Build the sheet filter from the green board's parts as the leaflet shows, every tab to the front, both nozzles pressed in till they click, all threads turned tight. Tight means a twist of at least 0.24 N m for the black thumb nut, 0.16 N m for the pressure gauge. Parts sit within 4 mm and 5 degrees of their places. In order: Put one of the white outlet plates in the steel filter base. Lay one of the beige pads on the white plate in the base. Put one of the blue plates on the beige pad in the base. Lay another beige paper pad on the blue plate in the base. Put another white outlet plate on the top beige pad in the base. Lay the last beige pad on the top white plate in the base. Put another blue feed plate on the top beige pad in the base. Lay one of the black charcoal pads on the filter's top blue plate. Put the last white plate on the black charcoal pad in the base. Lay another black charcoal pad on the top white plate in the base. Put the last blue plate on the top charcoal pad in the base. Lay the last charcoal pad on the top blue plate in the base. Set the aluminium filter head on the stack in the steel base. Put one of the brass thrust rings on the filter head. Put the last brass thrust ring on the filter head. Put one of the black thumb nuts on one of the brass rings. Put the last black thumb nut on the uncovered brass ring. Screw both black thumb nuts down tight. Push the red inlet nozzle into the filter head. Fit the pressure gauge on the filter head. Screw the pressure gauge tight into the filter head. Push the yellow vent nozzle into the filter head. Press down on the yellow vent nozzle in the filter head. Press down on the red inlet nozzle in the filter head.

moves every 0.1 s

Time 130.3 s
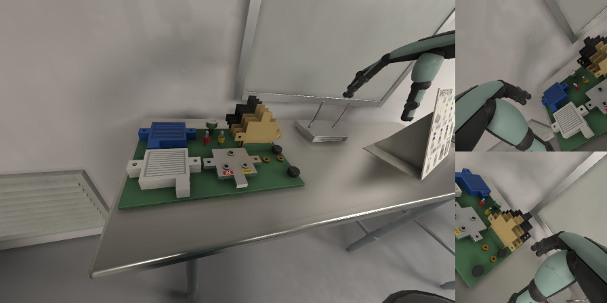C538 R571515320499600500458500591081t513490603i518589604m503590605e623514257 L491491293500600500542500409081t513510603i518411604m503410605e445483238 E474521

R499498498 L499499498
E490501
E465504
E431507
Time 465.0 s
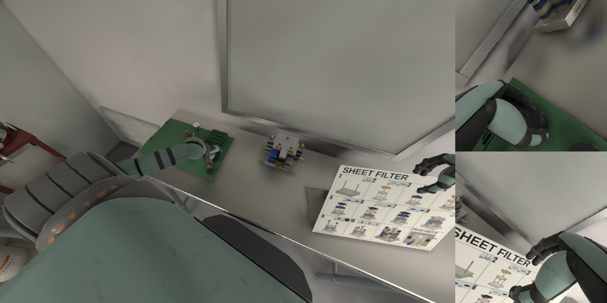C552 R619584293500600500553500585045t513510604i518567605m503568605e623511207 L485660359500600501438500421026t513481604i518443605m503442605e409603302 E533554

hold
hold
L500493499m501506498
L500485499
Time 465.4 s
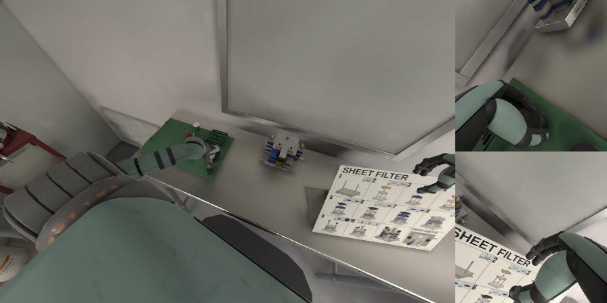C552 R619584293500600500553500585045t513510604i518567605m503568605e623511207 L485659359500600501438501421026t513481604i517443605m503442605e409603302 E533554

L501472499
L503460499
L509453499500499500500
L517452499499497500500
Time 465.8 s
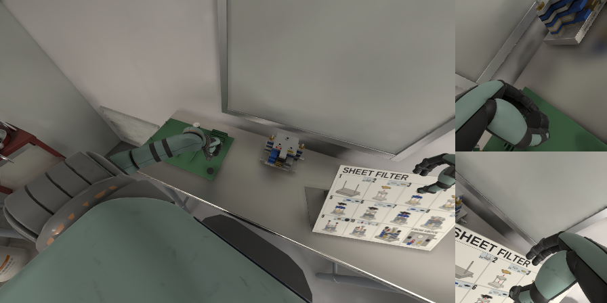C552 R619584293500600500553500585045t513510604i518567605m503568605e623511207 L487644359500600501439501421026t513481604i517443605m503442605e407598306 E533554

L525455499499496501500
L533459498500495500500
L539464498500494500500
L542469499500494500500
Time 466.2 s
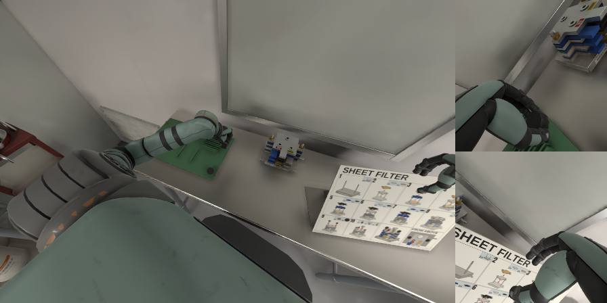C552 R619584293500600500553500585045t513510604i518567605m503568605e623511207 L501627359500600500445500416026t513481604i517443605m503442605e419599317 E533554

L545474499500494500500
L546478498500493500500
L547481498500493500500
L549484498500493500500
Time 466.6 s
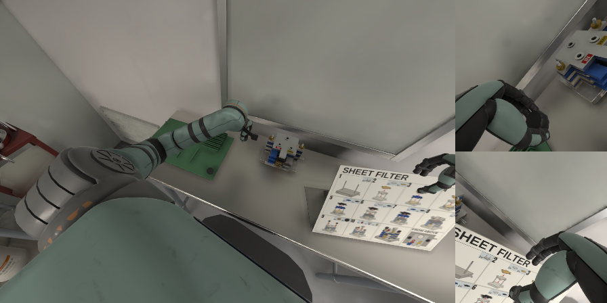C552 R618584293500600500553500585045t513510604i518567605m503568605e623511207 L521617359500600500454500411026t513481604i517443605m503442605e442600326 E533554

L550488498501492500500
L550490498501492499500
L550492498501493499500
L550495498501493499500
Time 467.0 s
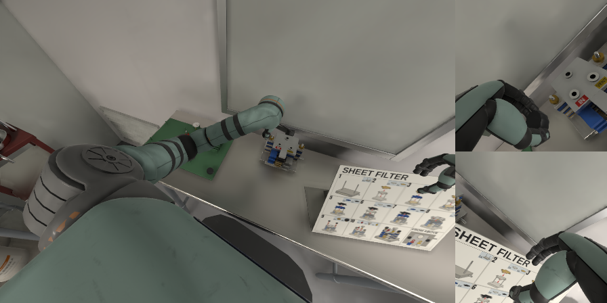C552 R618584293500600500553500585045t513510604i518567605m503568605e623511207 L544613359499600500465500406026t513481604i517443605m503442605e467598328 E533554

L550498498500492499500
L549500499500492499500
L549503499501492499500
L548507499501493499500
